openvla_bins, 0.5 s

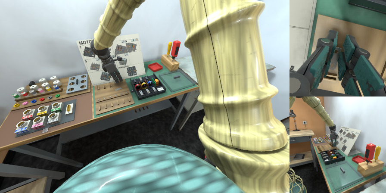R -188 -125 692, 22 59 77, 32 71 -63, 13. Camera 482, 0 -67 -74

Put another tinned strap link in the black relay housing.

159 112 125 128 78 74 0
